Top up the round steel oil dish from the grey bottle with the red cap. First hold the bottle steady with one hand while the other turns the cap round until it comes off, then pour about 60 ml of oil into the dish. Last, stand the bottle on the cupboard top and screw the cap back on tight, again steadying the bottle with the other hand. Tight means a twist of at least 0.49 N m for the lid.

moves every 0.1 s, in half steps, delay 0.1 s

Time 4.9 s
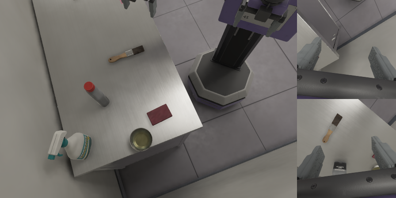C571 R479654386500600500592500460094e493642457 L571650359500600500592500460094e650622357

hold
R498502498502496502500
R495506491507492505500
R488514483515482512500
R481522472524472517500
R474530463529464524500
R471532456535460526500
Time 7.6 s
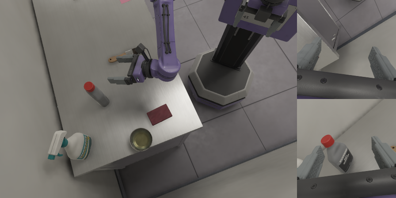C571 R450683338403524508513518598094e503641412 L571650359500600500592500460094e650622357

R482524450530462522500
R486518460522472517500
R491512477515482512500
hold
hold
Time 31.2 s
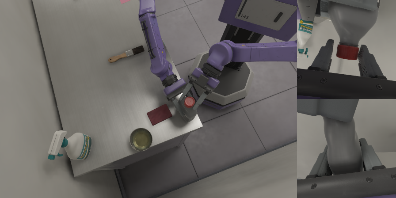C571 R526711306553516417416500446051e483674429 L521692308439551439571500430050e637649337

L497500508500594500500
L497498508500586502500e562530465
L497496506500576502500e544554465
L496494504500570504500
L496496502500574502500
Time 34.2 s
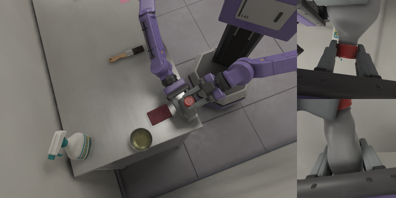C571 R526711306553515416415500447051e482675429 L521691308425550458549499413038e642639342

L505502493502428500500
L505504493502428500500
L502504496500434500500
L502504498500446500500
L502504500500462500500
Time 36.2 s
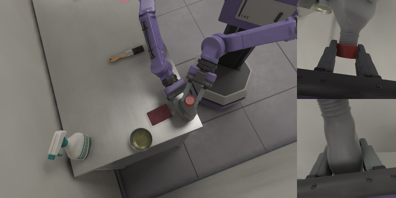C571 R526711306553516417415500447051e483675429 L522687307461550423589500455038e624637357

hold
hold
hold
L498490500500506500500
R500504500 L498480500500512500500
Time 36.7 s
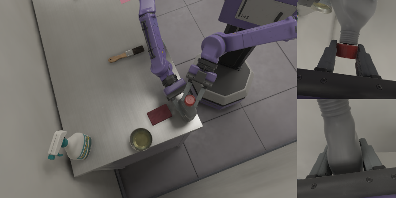C571 R526711306553516417415500447051e483674429 L522686307460550423589500454038e625637357

R496496498 L498464502500524500500
R490484497502500502500 L498454504502534500500
R473468489499504506500 L501448506500546500500
R456450483495510509500 L507450507500552500500e581494447
R429444472490520519500 L511456509500556500500e585506441
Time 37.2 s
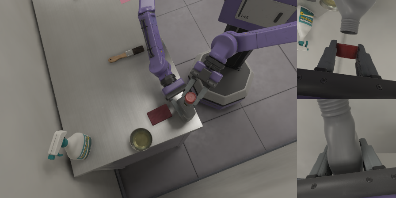C571 R522707304551518416415498448051e483671430 L522677308442550435575500433038e636633351

R405448465487530527500 L513462510500554500500e577518442
R390454459484534534500 L509472507500544500500
R382462458483536540500 L505480507500532500500
R384466460485534545500 L502490504502520500500
R386472463486534549500
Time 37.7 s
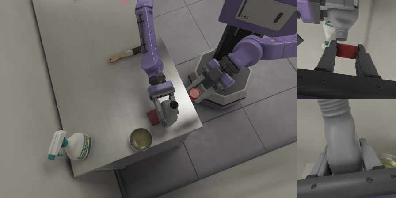C571 R500698296526518405409471470051e483671430 L524671310426550455552500414038e648637342

R389480465488532551500
R393490466490530551500 L502500500
R397500468492528551500
R401506468494528554500
R405516469494526556500
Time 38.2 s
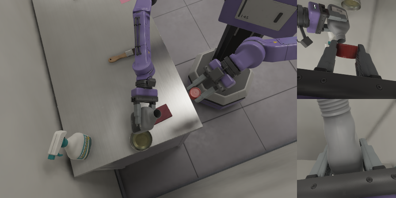C571 R478696288498515401422437492051e483677426 L524671310425550457550500414038e648637341

R407524469496524556500
R407536471498522556500
R409544471502520557500
R414550474502518557500
R422550475504516553500
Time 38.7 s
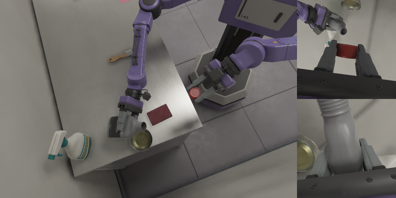C571 R458703282478509403454411502051e486691417 L524671310425550457550500414038e648637341

R438546481503514543500
R453534489503510530500
R474522495502506518500
hold
hold
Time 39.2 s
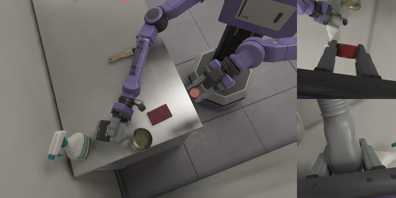C571 R448710279470505405474403503051e492701411 L524671310425550457550500414038e648637341

hold
hold
hold
R501496492501500510500
R499494488501500522500
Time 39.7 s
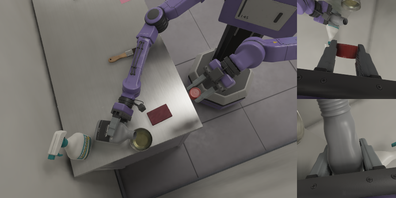C571 R448710279470505405475403503051e492701411 L524671310425550457550500414038e648637341

R499494488505500531500
R499494494504500533500
R500494498505500531500
R502494500503500525500
hold
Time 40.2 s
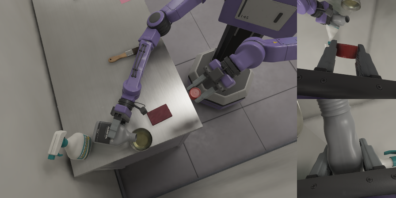C571 R448709277470501405497400500051e495704408 L524671310425550457550500414038e648637341

hold
R502498500500500502500
hold
hold
hold
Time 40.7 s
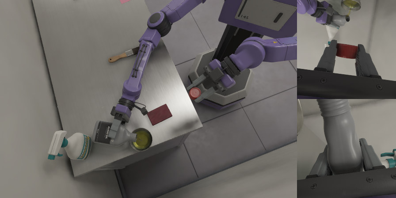C571 R448709277470500405500400500051e495705408 L524671310425550457550500414038e648637341

hold
R502498500500500504500
hold
R502498500500500504500
hold
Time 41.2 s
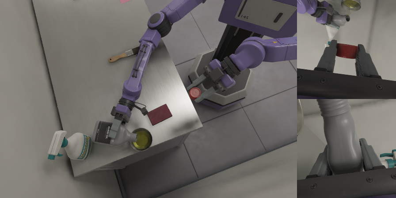C571 R449709277470500405501400500051e495705408 L524671310425550457550500414038e648637341

hold
hold
hold
hold
hold
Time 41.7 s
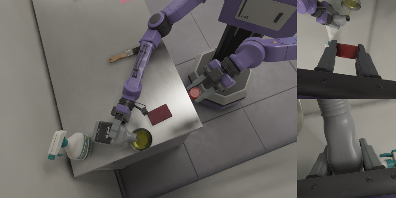C571 R449709277470500405502400500051e495705408 L524671310425550457550500414038e648637341

hold
R500498500502500504500
R502498500501500506500
hold
hold
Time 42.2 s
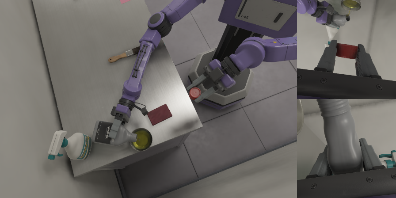C571 R449709277470500405504400499051e495705408 L524671310425550457550500414038e648637341

hold
hold
hold
hold
hold
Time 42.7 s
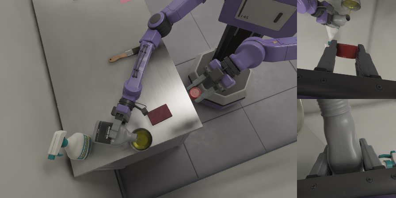C571 R449709277470499405504400499051e495706408 L524671310425550457550500414038e648637341

R500498502
hold
hold
hold
hold
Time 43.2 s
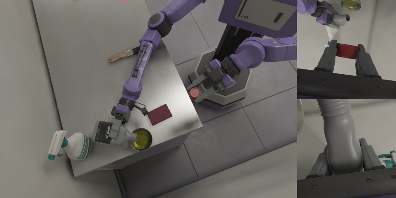C571 R449709277470499405504400499051e495705408 L524671310425550457550500414038e648637341

hold
hold
hold
hold
hold
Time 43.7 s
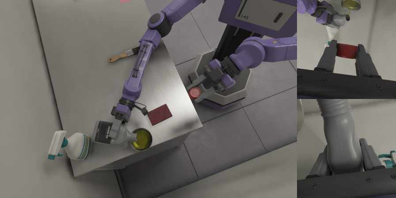C571 R449709277470499405504400499051e495705408 L524671310425550457550500414038e648637341

hold
hold
hold
hold
hold
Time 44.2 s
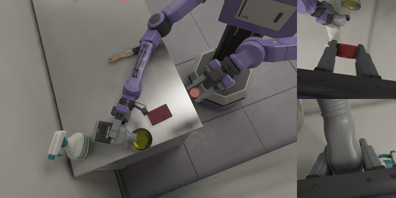C571 R449709277470499405504400499051e495705408 L524671310425550457550500414038e648637341

hold
hold
hold
hold
hold
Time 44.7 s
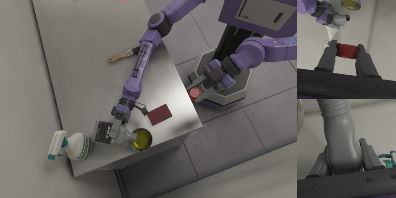C571 R449709277470499405504400499051e495705408 L524671310425550457550500414038e648637341

hold
hold
hold
hold
hold
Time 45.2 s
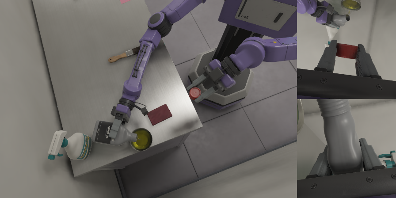C571 R449709277470499405504400499051e495705408 L524671310425550457550500414038e648637341

hold
hold
hold
hold
hold
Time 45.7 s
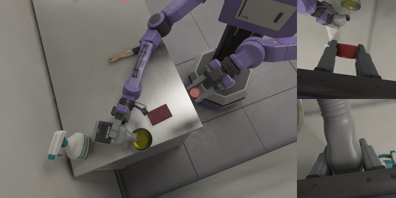C571 R449709277470499405504400499051e495705408 L524671310425550457550500414038e648637341

hold
hold
R500500500499500492500
R500502500498500484500
R498502500495500469500
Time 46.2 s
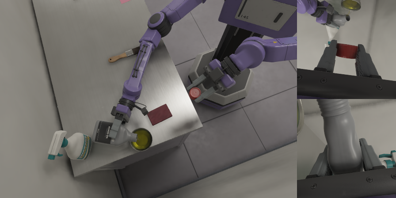C571 R449709277470500405500400500051e495705408 L524671310425550457550500414038e648637341

R502502502495500459500
R515494506494496451500
R533482512494494447500
R552468518496490445500
R569456526496488443500
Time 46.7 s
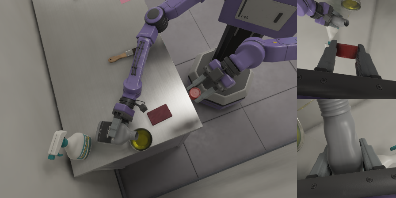C571 R453707278473506404466406504051e490696412 L524671310425550457550500414038e648637341

R581452529498484443500
R585452532498484445500
R589460530500480446500
R591468531502478448500
R593476533502476448500
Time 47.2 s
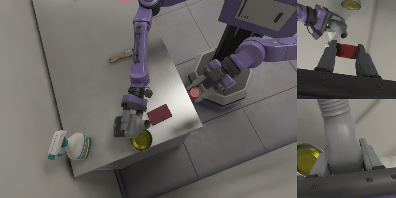C571 R471698285489513401431427498051e484682422 L524671310425550457550500414038e648637341

R595482533504474448500
R597490533506472448500
R601496534508472451500 L500500500498498500500
R607506536509470453500 L500502498500492500500
R610516539511470453500 L498506498500484500500
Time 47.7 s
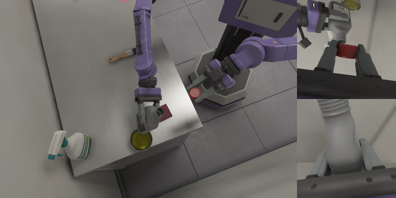C571 R491696292514517402411458480051e483672429 L524671309426550456552500414038e648637342

R612524541511466455500 L496512496500472502500
R614528543513466455500 L495520493500460502500
R618532544515462459500 L495526491500450500500e434482549
R616534544516462464500 L495528489500444500500e424492552
R602538538513468473500 L497530490500444500500e422502549
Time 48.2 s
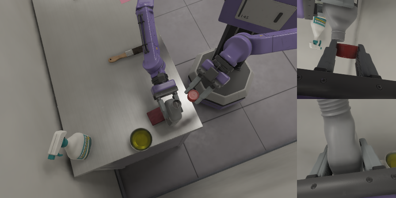C571 R515703301542518411411491456051e483669430 L523676308441550437573501432038e638633350

R579540529508478483500 L497532492500450500500
R552540520 L499536494500462500500
R531536512500494496500 L498538498500476500500
R515526506 L500536498498488500500
R508518501500498500500 L502530500
